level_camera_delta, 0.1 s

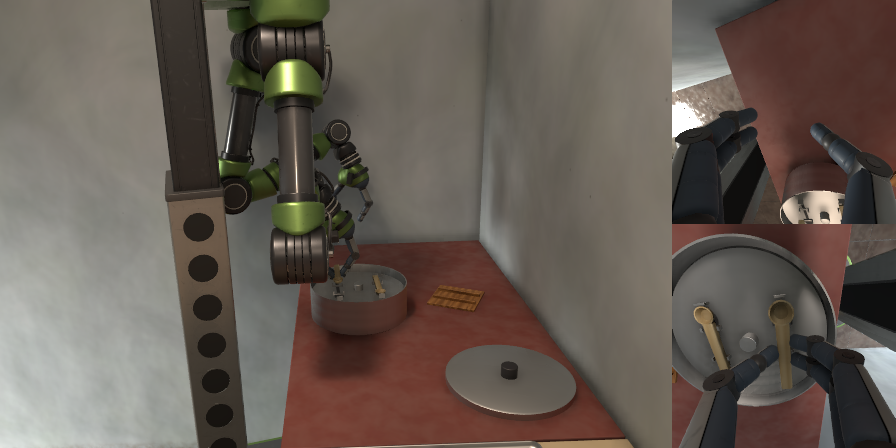R -15 532 1298, 0 100 0, -100 0 -7, 10, tips 0 -13 145, 12 14 146, -12 13 147. L 19 484 1621, -16 98 7, 93 18 -33, 58, tips 0 38 145, 12 -37 147, -12 -37 147. Base. Camera 1448, -1 30 95, 100 3 0

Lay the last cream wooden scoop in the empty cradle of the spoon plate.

R500503501500499500490t500508497i500494497m500494498 L500500500500500500501t500500500i500500500m500500500 B500500500
